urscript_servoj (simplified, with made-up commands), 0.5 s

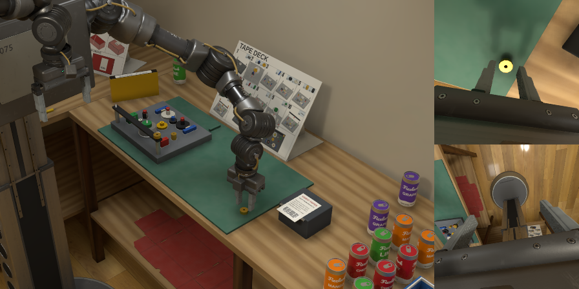R joints 130 7 -86 128 -69 35 -141, 315 -30 534, 0 0 -100, 0 -100 0, 110. L joints 40 48 -60 71 -70 -25 15, 465 445 47, -1 0 -100, 100 9 -1, 37. Torso joints 927. Base. Camera 1506 -687 1335, -59 57 -57, 70 72 0
right: servoj([2.2634, 0.1142, -1.5071, 2.2278, -1.2063, 0.6142, -2.4581])
right: rq_move(0)
left: servoj([0.7065, 0.8323, -1.0486, 1.2396, -1.2131, -0.4449, 0.2692])
left: rq_move(169)
set_torso([0.927])
set_base([0.000, 0.000, 0.0000])

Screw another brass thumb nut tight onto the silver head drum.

left: servoj([0.6884, 0.8066, -1.0607, 1.1911, -1.1627, -0.4464, 0.2278])
